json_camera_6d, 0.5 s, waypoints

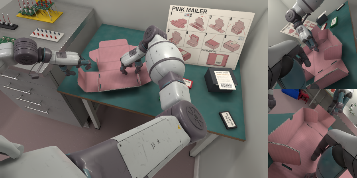R -19 -97 945, -1 48 88, -99 11 -7, 24, tips 22 26 153, 23 85 154, 9 55 82. L -268 -91 861, 20 35 91, -94 34 7, 33, tips 24 -22 138, 23 -95 140, 9 -54 93. Base. Camera 740, 0 -58 -82
{"right": {"position": [-0.019, -0.097, 0.945], "rotation": [0.130, 0.869, -0.478, -0.991, 0.107, -0.075], "gripper": 0.024, "thumb": [0.022, 0.026, 0.153], "index": [0.023, 0.085, 0.154], "middle": [0.009, 0.055, 0.082]}, "left": {"position": [-0.268, -0.091, 0.861], "rotation": [0.287, 0.872, -0.398, -0.938, 0.341, 0.071], "gripper": 0.033, "thumb": [0.024, -0.022, 0.138], "index": [0.023, -0.095, 0.140], "middle": [0.009, -0.054, 0.093]}, "base": [0.000, 0.000, 0.000]}

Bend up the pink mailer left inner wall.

{"right": {"position": [-0.020, -0.089, 0.954], "rotation": [0.133, 0.866, -0.482, -0.991, 0.109, -0.079], "gripper": 0.008, "thumb": [0.022, 0.033, 0.152], "index": [0.023, 0.084, 0.154], "middle": [0.009, 0.055, 0.082]}, "left": {"position": [-0.317, -0.048, 0.905], "rotation": [0.291, 0.867, -0.406, -0.935, 0.347, 0.072], "gripper": 0.034, "thumb": [0.024, -0.021, 0.138], "index": [0.023, -0.096, 0.140], "middle": [0.009, -0.054, 0.093]}, "base": [0.000, 0.000, 0.000]}
